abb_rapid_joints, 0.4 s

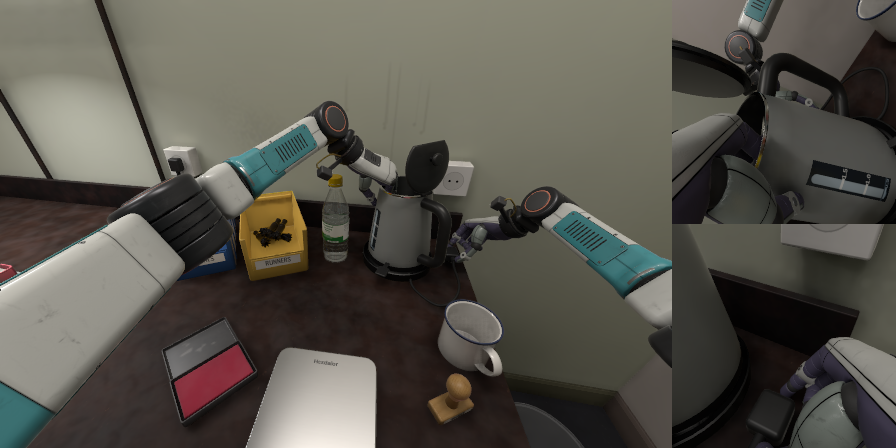R joints 79 30 -57 41 91 -62 5, 750 -210 38, -19 52 -83, 98 12 -15, 26, tips 15 17 122, 15 79 123, 6 36 87, -8 31 78, -18 32 71. L joints 92 12 -61 46 94 -69 -72, 746 -6 171, 37 -7 -93, 5 100 -6, 0, tips 17 -40 122, 21 -54 120, 5 -53 122, -12 -58 119, -27 -67 108. Torso joints 256. Camera 175 13 444, 85 13 -51, 15 -99 0
T_ROB_R: MoveAbsJ [78.8,29.6,-56.5,41.4,91.2,-61.5,5.0], vmax, fine, tool0;
T_ROB_R: g_MoveTo 25.8;
T_ROB_R: Set_thumb [15.2,16.7,122.1];
T_ROB_R: Set_index [15.4,79.0,123.1];
T_ROB_R: Set_middle [6.4,36.0,87.0];
T_ROB_R: Set_ring [-8.4,31.3,77.7];
T_ROB_R: Set_little [-18.3,32.2,70.5];
T_ROB_L: MoveAbsJ [92.4,11.9,-61.1,46.2,93.9,-68.6,-72.4], vmax, fine, tool0;
T_ROB_L: g_MoveTo 0.0;
T_ROB_L: Set_thumb [16.6,-39.6,121.5];
T_ROB_L: Set_index [20.7,-54.0,120.4];
T_ROB_L: Set_middle [5.4,-53.5,121.9];
T_ROB_L: Set_ring [-12.3,-57.9,118.8];
T_ROB_L: Set_little [-27.1,-66.7,108.1];
Set_torso [255.6];

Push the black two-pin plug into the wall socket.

T_ROB_R: MoveAbsJ [78.8,29.5,-56.5,41.2,91.2,-61.5,4.9], vmax, fine, tool0;
T_ROB_R: g_MoveTo 4.5;
T_ROB_R: Set_thumb [15.3,26.0,122.1];
T_ROB_R: Set_index [15.5,69.3,123.1];
T_ROB_R: Set_middle [5.6,36.4,87.0];
T_ROB_R: Set_ring [-8.5,31.2,77.3];
T_ROB_R: Set_little [-17.6,32.5,70.3];
T_ROB_L: MoveAbsJ [91.8,12.5,-60.5,46.8,94.4,-68.1,-72.8], vmax, fine, tool0;
T_ROB_L: Set_thumb [22.8,-82.6,89.5];
T_ROB_L: Set_index [20.1,-45.7,118.2];
T_ROB_L: Set_middle [5.1,-41.9,116.0];
T_ROB_L: Set_ring [-11.5,-53.9,117.3];
T_ROB_L: Set_little [-31.0,-62.1,107.7];
